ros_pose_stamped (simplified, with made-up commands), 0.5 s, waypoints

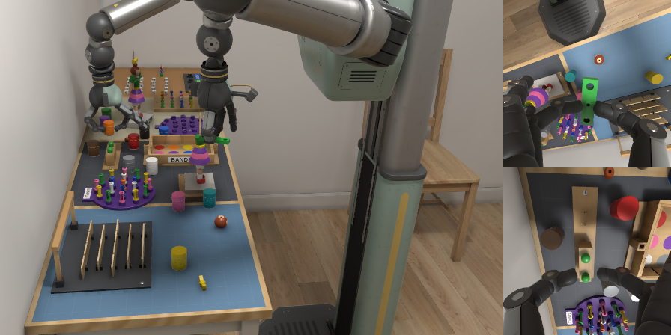R 630 -301 89, -5 0 -100, -99 -9 5, 23, tips 0 -21 129, 23 103 129, 0 20 131, -23 102 129. L 360 70 222, -3 -5 -100, 39 92 -6, 12, tips 0 17 129, 23 -78 145, 0 -13 131, -23 -81 144. Base. Camera 479 1218 723, -16 -88 -44, -99 16 5
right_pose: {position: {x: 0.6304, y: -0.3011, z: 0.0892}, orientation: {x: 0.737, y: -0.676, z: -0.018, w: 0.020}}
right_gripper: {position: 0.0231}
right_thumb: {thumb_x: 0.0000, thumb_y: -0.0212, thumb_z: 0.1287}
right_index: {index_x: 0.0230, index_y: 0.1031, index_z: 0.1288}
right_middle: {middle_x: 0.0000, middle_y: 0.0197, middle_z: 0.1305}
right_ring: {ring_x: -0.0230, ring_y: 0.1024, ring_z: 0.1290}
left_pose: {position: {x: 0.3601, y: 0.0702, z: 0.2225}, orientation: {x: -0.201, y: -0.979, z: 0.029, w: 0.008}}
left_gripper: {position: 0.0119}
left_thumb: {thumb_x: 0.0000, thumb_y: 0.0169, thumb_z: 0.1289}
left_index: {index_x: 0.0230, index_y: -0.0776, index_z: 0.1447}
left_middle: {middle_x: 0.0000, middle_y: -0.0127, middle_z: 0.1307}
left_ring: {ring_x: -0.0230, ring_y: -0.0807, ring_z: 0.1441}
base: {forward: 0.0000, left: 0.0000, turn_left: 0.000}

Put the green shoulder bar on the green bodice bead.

right_pose: {position: {x: 0.6303, y: -0.3018, z: 0.0891}, orientation: {x: 0.737, y: -0.676, z: -0.018, w: 0.020}}
right_gripper: {position: 0.0238}
right_thumb: {thumb_x: 0.0000, thumb_y: -0.0210, thumb_z: 0.1282}
right_index: {index_x: 0.0230, index_y: 0.1030, index_z: 0.1289}
right_middle: {middle_x: 0.0000, middle_y: 0.0192, middle_z: 0.1303}
right_ring: {ring_x: -0.0230, ring_y: 0.1025, ring_z: 0.1289}
left_pose: {position: {x: 0.3624, y: -0.0478, z: 0.2463}, orientation: {x: -0.574, y: -0.818, z: 0.028, w: 0.019}}
left_gripper: {position: 0.0000}
left_thumb: {thumb_x: 0.0000, thumb_y: 0.0133, thumb_z: 0.1273}
left_index: {index_x: 0.0230, index_y: -0.0777, index_z: 0.1447}
left_middle: {middle_x: 0.0000, middle_y: -0.0074, middle_z: 0.1280}
left_ring: {ring_x: -0.0230, ring_y: -0.0798, ring_z: 0.1446}
